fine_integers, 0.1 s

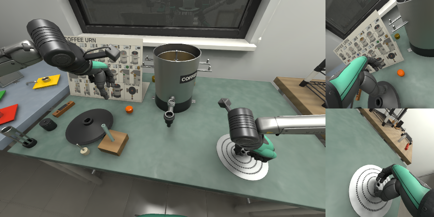R 393 -272 763, -1 -3 -100, 14 -99 3, 22, tips 15 29 124, 24 66 125, 6 67 125, -10 40 65, -21 39 59. L 554 222 902, 3 2 -100, -99 -12 -3, 54, tips 15 -12 124, 24 -81 125, 6 -81 125, -10 -40 66, -21 -39 60. Base. Head 2 30. Camera 209 3 1168, 69 3 -72, 3 -100 -1
39293,-27160,76258,31008,2223,-164,2241,1531,2910,12383,2364,6619,12521,649,6683,12487,-984,4021,6529,-2138,3911,5949,55419,22230,90229,-23256,20616,-149,5367,1488,-1234,12411,2404,-8064,12533,599,-8138,12520,-1016,-3993,6609,-2113,-3875,5974,0,0,0,356,5306

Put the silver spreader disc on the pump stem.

39245,-27153,76182,31009,2224,-158,1718,1534,3114,12427,2363,6170,12564,649,6290,12531,-986,4025,6609,-2097,3907,5941,55410,22239,90239,-23256,20616,-153,5378,1493,-1231,12412,2402,-8082,12534,595,-8145,12516,-1022,-4000,6605,-2117,-3923,5942,7,13,-2,356,5306
